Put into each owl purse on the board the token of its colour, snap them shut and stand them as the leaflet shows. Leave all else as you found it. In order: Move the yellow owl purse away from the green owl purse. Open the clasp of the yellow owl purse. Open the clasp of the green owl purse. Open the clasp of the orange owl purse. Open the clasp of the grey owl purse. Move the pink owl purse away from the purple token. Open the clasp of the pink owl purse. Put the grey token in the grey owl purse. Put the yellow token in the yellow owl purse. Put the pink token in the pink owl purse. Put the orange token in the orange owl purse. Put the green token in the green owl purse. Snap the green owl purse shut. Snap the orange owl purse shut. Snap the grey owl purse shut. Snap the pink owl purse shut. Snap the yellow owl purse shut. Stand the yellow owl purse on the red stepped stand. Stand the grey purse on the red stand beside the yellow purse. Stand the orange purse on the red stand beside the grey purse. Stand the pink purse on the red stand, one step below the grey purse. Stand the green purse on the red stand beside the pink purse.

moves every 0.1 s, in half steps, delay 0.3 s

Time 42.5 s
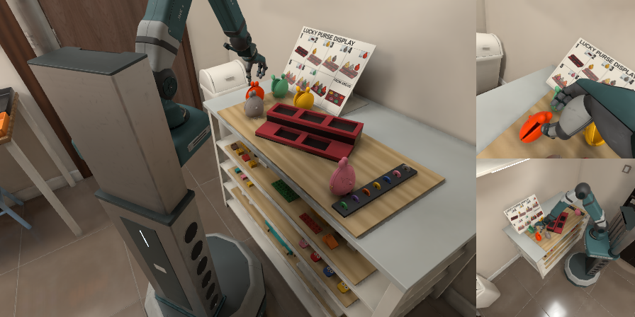C539 R508619540487598515572499569043t515518624i521576625m504576626e468500463

hold
R499500498500500500500
hold
R500504500
R499522498
R500540496
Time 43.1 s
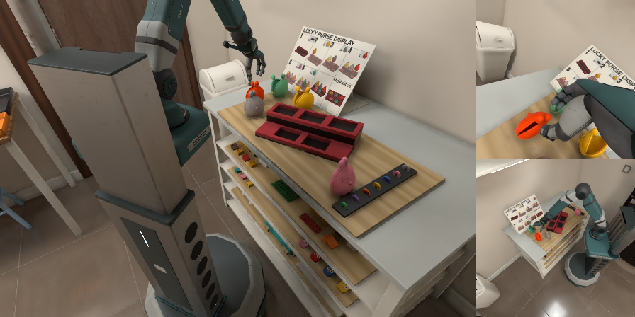C539 R508618540490599507565501576047t515516624i521578625m504578626e468500463

R501544497
R500538500
R500522500
hold
hold
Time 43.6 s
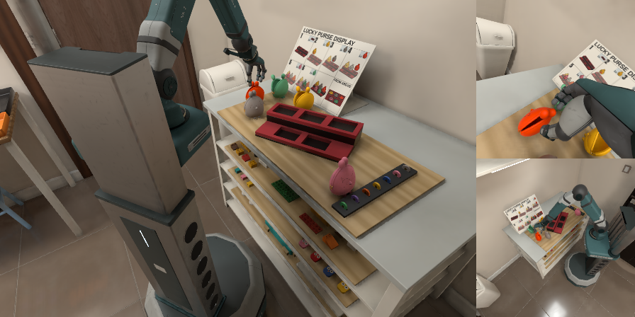C539 R508626540490599507565501576047t515516624i521578625m504578626e470504467

hold
R500500500t500507500i500494500m500493500
Rt500512500i500488500m500488500
hold
Rt501510498i499495499m500497499
Rt500502500i500498500m500498499
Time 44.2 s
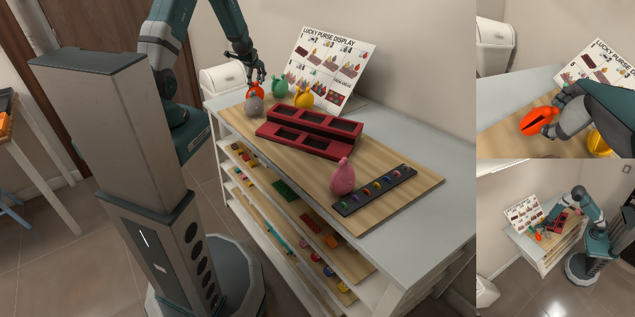C539 R508628540490599507565501576035t515522624i521572625m504572626e471504467

Rt501510497i499493498m500495498
Rt499498501i500499501m500498500
Rt500506499i500497500m500498500
Rt499495501i500503501m500502501
hold
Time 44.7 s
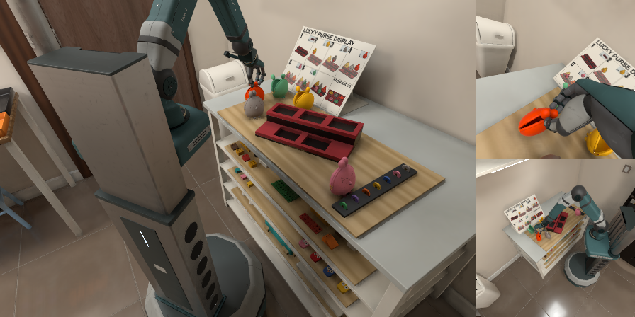C539 R508628540490599507565501576016t516533623i521563624m504564624e471504467

hold
Rt500498501
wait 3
R500488500t500494500i500506500m500506500
R500476500t500491500i500509500m500509500
R500470500
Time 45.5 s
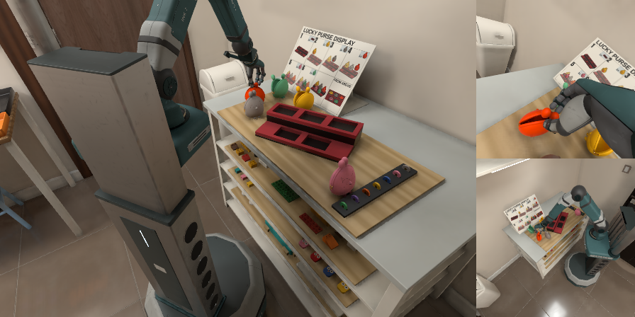C539 R508628540490599507565501576023t515528625i521566625m504566625e471504467

R499472498
R500478500m500501500
R500486500
R500492500
hold
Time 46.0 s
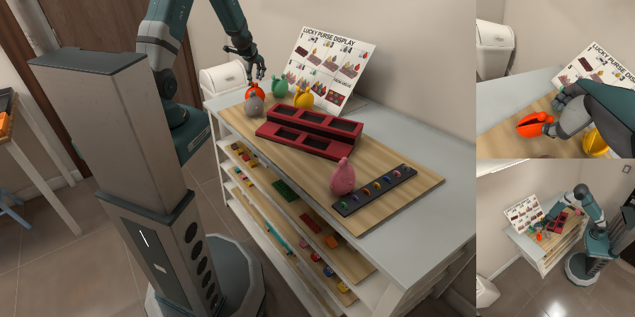C539 R508621539490599507565501576040t515519625i521575625m504575625e468501464

hold
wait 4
R501490497508512505500t500497500i500503500m500503500
R500482496515526512500
R501482491521536518500m500503500
R500492487525540521500
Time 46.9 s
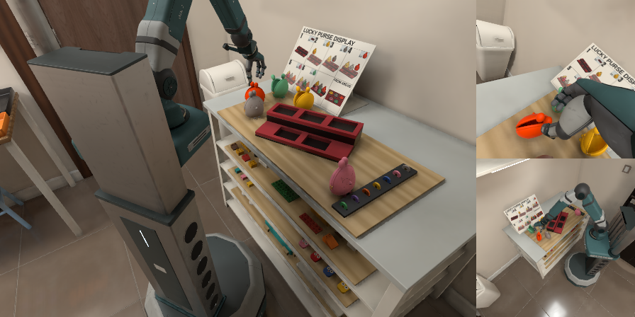C539 R508620540490599508566501575041t515519625i521575625m504575625e468500463

R498500490524536519500
R500506494518528515500
R500508496512518510500
R500508496507510506500
R499504498503504503500
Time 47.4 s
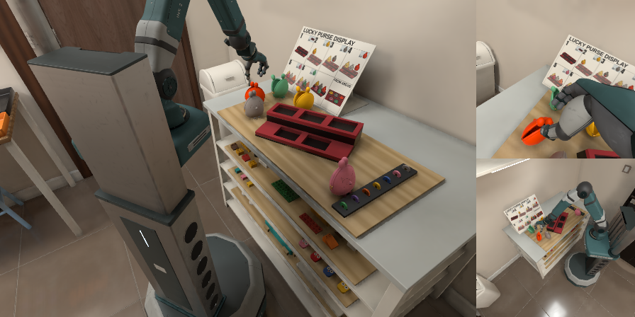C539 R508617538480593531585500552046t515516625i521578625m504578625e468498460

hold
hold
hold
hold
hold
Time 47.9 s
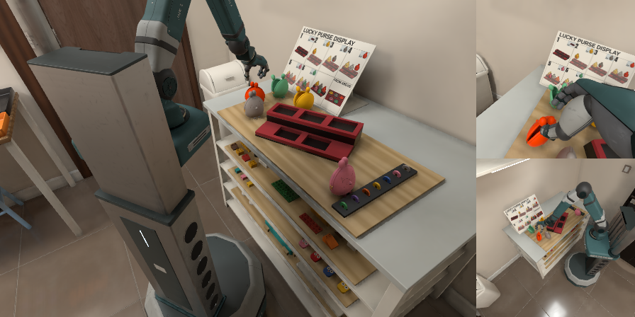C539 R508618538479591537589502546046t515516625i521578625m504578625e468499461

hold
R499520496510508503500
R497540492517514505500
R497548492512510504500
R499540498
R500524500
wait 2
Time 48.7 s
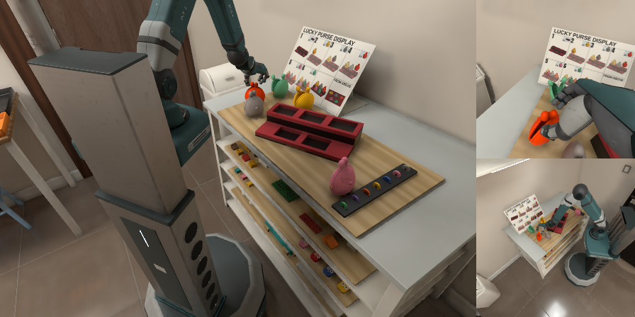C539 R507626537480587545591501540046t515516625i521578625m504578625e471504466

hold
Rt501512500i500488500m500488500
hold
Rt501505500i500498500m500499500
Rt501518495i500490497m500495498
Rt500506498i500495499m500497499
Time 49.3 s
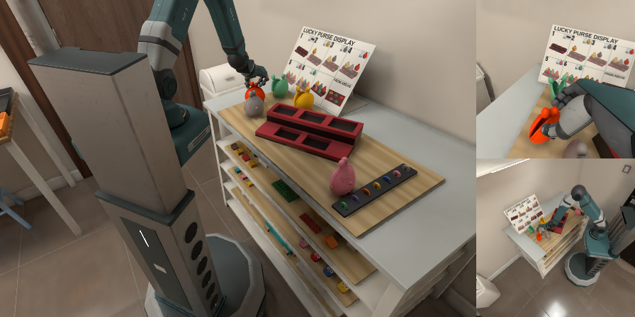C539 R507628537480587545591500541030t515524625i521569625m504569625e472504467

Rt501517495i500486497m500491498
Rt499493502i500502501m500499501
Rt500501500i500500501m500499500
Rt501510497i500496499m501497499
Rt500495502i500503501m500500501
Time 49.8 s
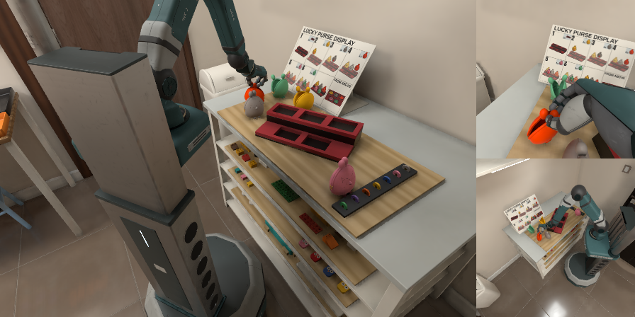C539 R507628537480587545591500541011t516536622i521560624m504565624e472504467

Rt499491502i500505501m500501501
Rt499489503i500506502
Rt499495501i500502501
Rt500499500
hold
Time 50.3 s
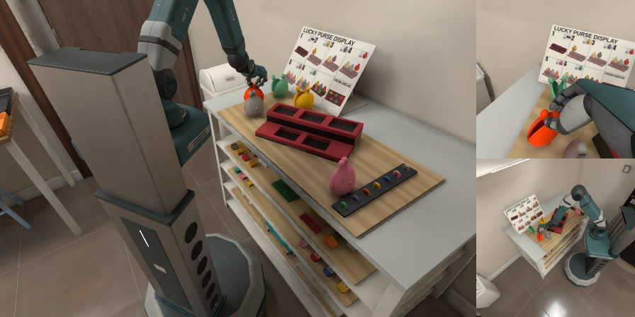C539 R507628537480587545591500541021t515529624i521565625m504566625e472504467

hold
R500488500t500493500i500507500m500507500
R500476500t500491500i500509499m500509500
R500470500m500507500
R500472500
R500478500t500499500i500501500
R500486500
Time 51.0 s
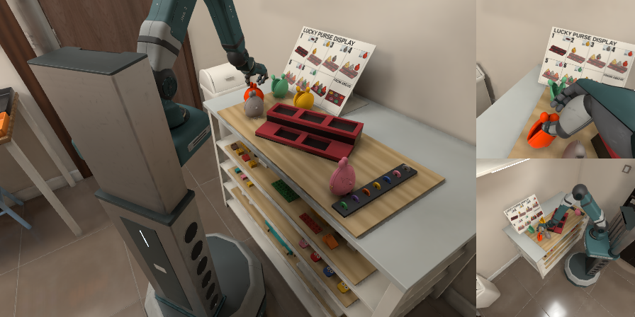C539 R507624537480587545591500541038t515520624i521573625m504574625e470502464

R500492500
hold
hold
hold
R506514500
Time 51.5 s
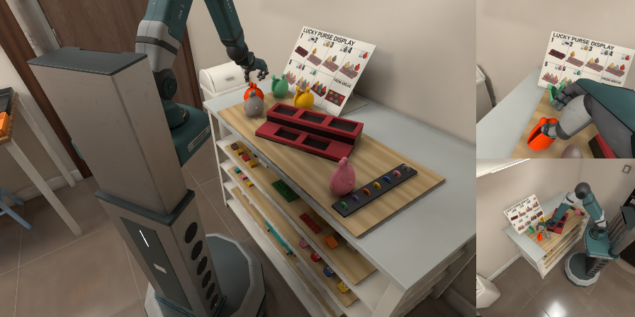C539 R507620537480587545591500541040t515519624i521574625m504574625e469500462

R511526500500502500500
R513530506
R514524514
R511512524
R509506531500498500500
R508504533
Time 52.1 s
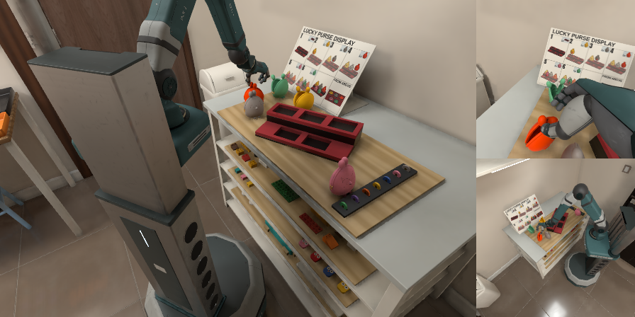C539 R509626539480587545592501540040t515519624i521574625m504574625e472504466

R508506533500498500500
R508506533500498500500
R505508530
R502504518500498500500
hold
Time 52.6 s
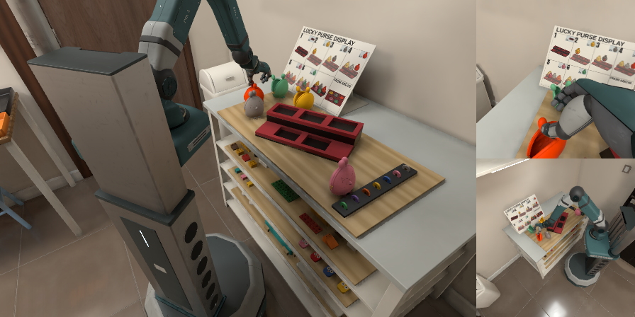C539 R512627547479587544591501541040t515519624i521574625m504574625e473508470

hold
hold
hold
R500480496t500497500i500504500m500504500
R498458490499500498500
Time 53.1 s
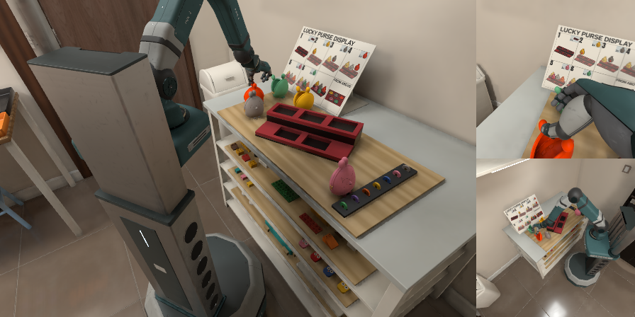C539 R512628549479587544591501542040t515519624i521574625m504574625e473509471

R494440479496494495500t500497500i500503500
R488436462488488490500
R482446434477476483500
R476466413468466478500
R474494407468464478500
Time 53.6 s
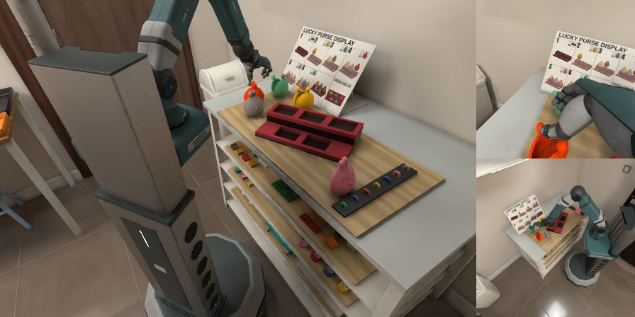C539 R511617545480589540589499546047t515516624i521578625m504578626e469501464

R477514415470466481500
R482522434475474486500
R486522452484480491500
R491516469490488495500
R496510482492492496500
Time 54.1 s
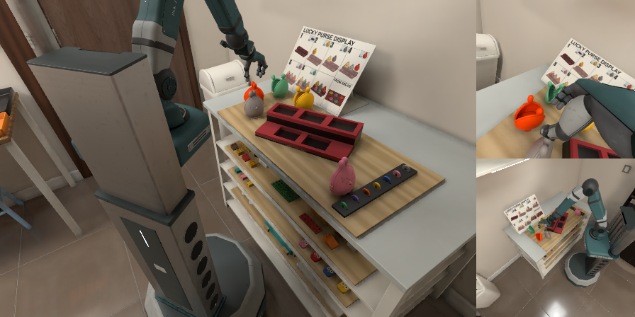C539 R506615524489598514574499568047t515516624i521578625m504578626e464493452

R499506492
hold
hold
hold
hold
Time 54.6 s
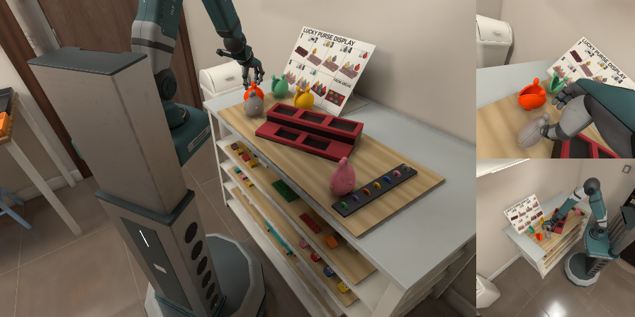C539 R504618518492599506568501574047t515516624i521578625m504578626e464492452

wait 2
R497520499
R495538498
R496544500500498500500
R498536501
R500522500
hold
